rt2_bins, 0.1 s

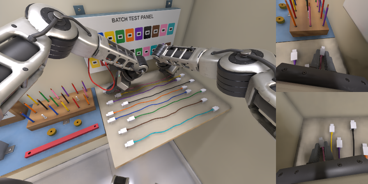R 666 -102 18, 46 -41 -79, -66 -75 0, 15. L 479 216 15, -15 73 -67, 98 21 0, 15. Base. Head 9 46. Camera 120 12 396, 69 11 -71, 15 -99 0

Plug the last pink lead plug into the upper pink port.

0 127 127 132 128 128 128 255 126 127 133 128 128 128 255 128 128 128 128 128
